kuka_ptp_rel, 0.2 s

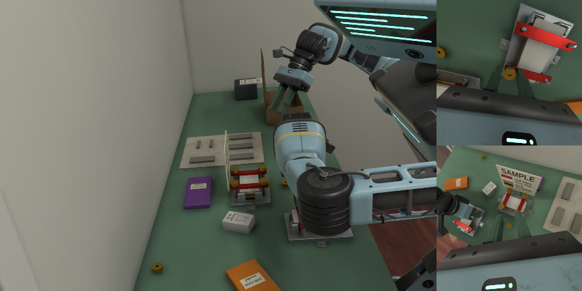R joints 150 77 -95 135 -86 66 28, 444 -250 1068, 54 36 -76, 57 -82 0, 26. L joints 117 7 -88 101 -93 92 -83, 414 -45 887, 0 -1 -100, -5 100 -1, 32. Torso joints 369. Base. Camera 524 890 1506, 8 -90 -43, -99 -4 -11

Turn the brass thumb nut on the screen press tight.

L: PTP_REL {A1 -0.30, A2 0.16, A3 0.28, A4 -0.12, A5 -0.07, A6 0.04, A7 24.33}
